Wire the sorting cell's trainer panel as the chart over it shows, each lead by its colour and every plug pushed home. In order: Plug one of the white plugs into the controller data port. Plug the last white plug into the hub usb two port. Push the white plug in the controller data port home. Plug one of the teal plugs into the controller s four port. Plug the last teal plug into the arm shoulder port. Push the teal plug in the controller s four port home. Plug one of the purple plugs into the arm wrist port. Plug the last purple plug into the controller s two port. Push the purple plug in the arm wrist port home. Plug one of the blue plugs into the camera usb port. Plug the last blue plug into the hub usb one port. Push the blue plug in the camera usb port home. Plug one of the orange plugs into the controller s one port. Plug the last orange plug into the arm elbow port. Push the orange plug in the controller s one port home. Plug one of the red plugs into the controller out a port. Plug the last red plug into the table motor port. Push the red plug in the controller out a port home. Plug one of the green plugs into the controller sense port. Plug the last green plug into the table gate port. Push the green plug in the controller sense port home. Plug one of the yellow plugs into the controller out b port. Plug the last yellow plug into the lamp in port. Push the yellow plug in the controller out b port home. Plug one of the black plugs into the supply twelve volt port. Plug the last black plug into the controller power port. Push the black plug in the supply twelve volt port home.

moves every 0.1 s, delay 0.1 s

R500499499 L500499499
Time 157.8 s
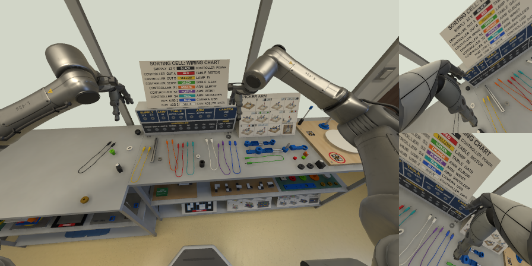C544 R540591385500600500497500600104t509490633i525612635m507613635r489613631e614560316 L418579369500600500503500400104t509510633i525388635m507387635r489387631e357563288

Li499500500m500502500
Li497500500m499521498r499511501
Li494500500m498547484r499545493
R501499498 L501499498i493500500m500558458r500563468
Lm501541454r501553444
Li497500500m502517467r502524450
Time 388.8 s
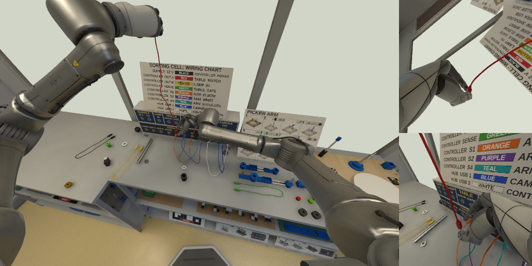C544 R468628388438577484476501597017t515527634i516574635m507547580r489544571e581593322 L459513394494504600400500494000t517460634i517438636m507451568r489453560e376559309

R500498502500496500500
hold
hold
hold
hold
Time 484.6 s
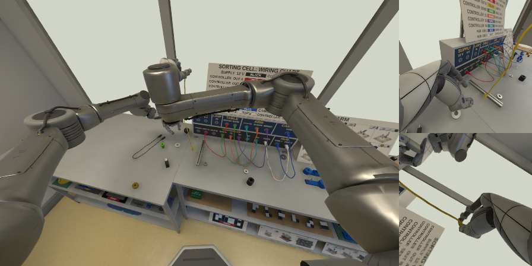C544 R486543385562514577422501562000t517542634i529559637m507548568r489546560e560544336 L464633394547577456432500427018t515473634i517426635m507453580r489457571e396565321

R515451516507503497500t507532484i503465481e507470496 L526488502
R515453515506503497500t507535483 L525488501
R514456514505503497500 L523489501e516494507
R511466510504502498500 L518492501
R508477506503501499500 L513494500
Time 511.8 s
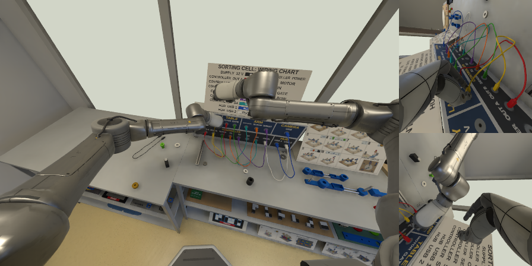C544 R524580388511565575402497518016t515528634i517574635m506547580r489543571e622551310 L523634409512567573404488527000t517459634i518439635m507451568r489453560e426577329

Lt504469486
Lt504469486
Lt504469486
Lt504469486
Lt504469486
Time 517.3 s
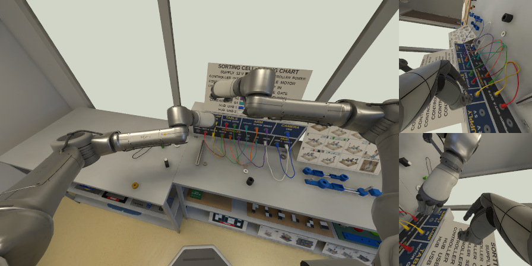C544 R521579388510572569404489526017t515527634i517574635m506547580r489543571e620553311 L507614385509569571400508504008t516467634i517433635m507453580r489457571e399584318

R493497499495505506500 L476507506496485488500
R493498499495505506500 L476507506496484488500
R493497500496505506500 L477507506496484488500
R493497500496505506500 L477507506496485488500
R492498499495505506500 L476507506496485488500
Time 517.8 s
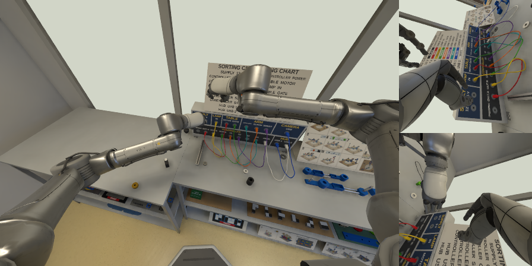C544 R517578389508579561409480537017t515527634i517574635m506547580r489543571e616555314 L494618389506575566409531473012t515469634i516430635m507453581r489457572e395604305

R492498499495506506500 L476506507496485489500e502525480
R493497499495506506500 L477506506496485489500e505524481
R493497500495505506500 L477506506496484488500e507524481
R493498500495505506500 L476507506496484488500
R493498500496505506500 L476506506496485488500
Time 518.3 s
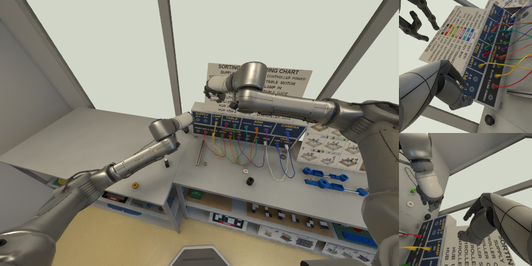C544 R513578389504585552416475548017t515527634i517574635m506547580r489543571e613557317 L482622393505579561428545447012t515469634i516430635m507453581r489457572e397616294

R493498499496505506500 L476506506497485489500
R493498499495505506500 L477506506496485489500
R494498499495505506500 L477507506496484488500
R494497500495505506500 L477506507496484488500
R493498500496505506500 L476507507496485489500
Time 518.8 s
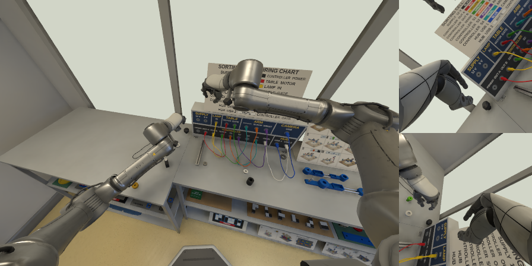C544 R510578389499589546423471556017t515527634i517574635m506547580r489543571e610559319 L471626396507582556453552429012t515469634i516430635m507453581r489457572e401625287

R493498499496505506500 L476506506496485489500
R493498499495505506500 L477506506496485488500
R493497499495505506500e493503504 L477506506496484488500
R493497500495506506500e493503504 L477506506496484489500
R494498500496506506500e493503504 L477506506495485489500
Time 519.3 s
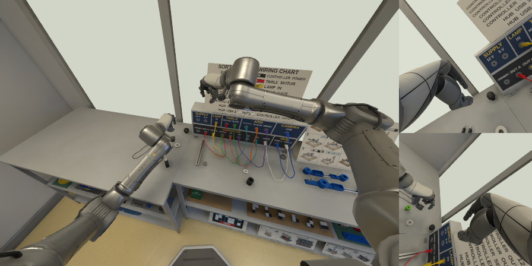C544 R506577389493592538432468566017t515527634i517574635m506547580r489543571e607561320 L458630400510585551485552416012t515469634i516430635m507453581r489457572e409632281

R494498499496505506500 L477506506495485489500
R493498499495505506500 L477506507496485488500
R493498500495505507500 L477506506496485488500
R493498500495505507500 L476506506496485489500
R494498499495505506500 L476506506496485489500
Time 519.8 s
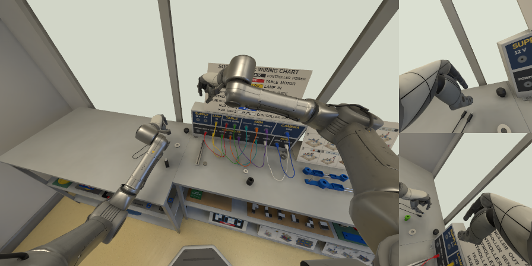C544 R503577389486594530443467575017t515527634i517574635m506547580r489543571e604563322 L446634403516587547519544412012t515469634i516430635m507453581r489457572e417635280

R494498499496505506500 L477505506495485489500e511498507
R494498499496505506500 L477505506495485489500e500494509
R493498499495505506500 L477505506496484488500e496493510
R493498499495505506500 L476506506496484488500
R493498499495505506500 L476506506495485488500
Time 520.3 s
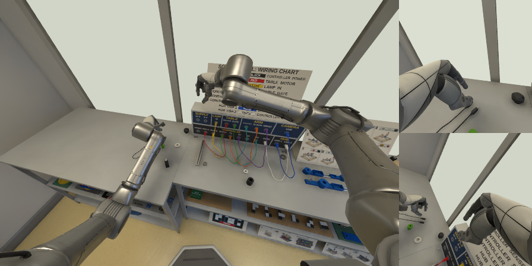C544 R499576389477594523454468583017t515527634i517574635m506547580r489543571e600566324 L433638407523586545553527420012t515469634i516430635m507453581r489457572e420634283

R494498500496505506500 L477506506495485489500e499493512
R494499500496505506500 L476506506495485489500e493491513
R493499499495506506500 L475507505496485489500e498492512
R493498499495506506500 L477509505496486489500
R494498499495506507500 L482514504496488491500
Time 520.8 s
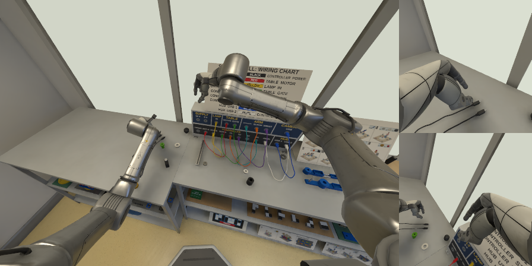C544 R495576389469593518465471589017t515527634i517574635m506547580r489543571e597568325 L422641410529585545575509434012t515469634i516430635m507453581r489457572e420631287

R493498499494506507500 L488522503497492494500
R493498499494506508500 L493528501499495497500
R492498499494506508500 L496533500e497502497
R493499499495506507500 L499532499500499500500e489500496
R494499499496505505500 L499525498
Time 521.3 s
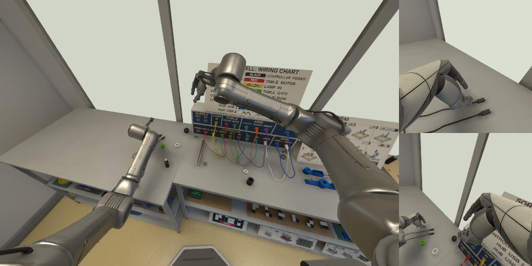C544 R491575389458590512479477595017t515527634i517574635m506547580r489543571e593572326 L417655412531584545582501442012t515469634i516430635m507453581r489457572e421631287

R496499499498503503500 L500516498
hold
hold
R501499499500500500500
L500499499
